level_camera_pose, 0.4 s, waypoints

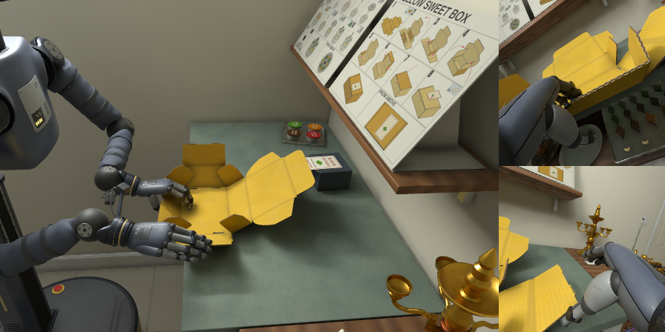R -111 625 640, 71 68 19, 68 -60 -42, 96, tips 14 -14 122, 21 106 124, 4 106 125, -13 107 121, -28 104 102. L -183 721 885, 58 81 -8, -82 56 -13, 54, tips 15 -13 125, 21 -80 125, 4 -85 126, -13 -81 122, -28 -83 110. Base. Camera 717, 2 53 85, 100 -4 0
R472656410571568519568440458096t500500500i500500500m500500500r500500500l500500500 L454680471558581492418556487054t500500500i500500500m500500500r500500500l500500500 B500500500

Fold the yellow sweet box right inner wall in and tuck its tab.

R476648421552566554585469456096t501504501 L454682471547588490412546488039m500512499r500502500
